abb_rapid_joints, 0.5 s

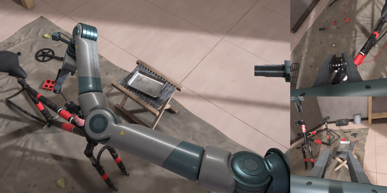R joints 25 23 -13 101 -94 66 -28, 649 -87 586, 33 91 -26, 85 -41 -33, 45. L joints 77 64 -57 65 39 -110 69, 564 802 706, -14 55 -82, 98 -4 -20, 28. Torso joints 341. Camera -166 537 1596, 58 -7 -81, -11 -99 1
T_ROB_R: MoveAbsJ [25.3,23.3,-13.0,101.1,-94.1,66.3,-27.9], vmax, fine, tool0;
T_ROB_R: g_MoveTo 44.8;
T_ROB_L: MoveAbsJ [77.0,64.2,-57.2,64.9,38.9,-110.2,69.3], vmax, fine, tool0;
T_ROB_L: g_MoveTo 28.1;
Set_torso [340.8];

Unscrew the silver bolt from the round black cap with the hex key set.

T_ROB_R: MoveAbsJ [25.3,23.3,-13.1,101.1,-94.2,66.3,-27.9], vmax, fine, tool0;
T_ROB_L: MoveAbsJ [66.7,82.2,-50.7,81.1,62.7,-84.7,45.4], vmax, fine, tool0;
T_ROB_L: g_MoveTo 0.0;
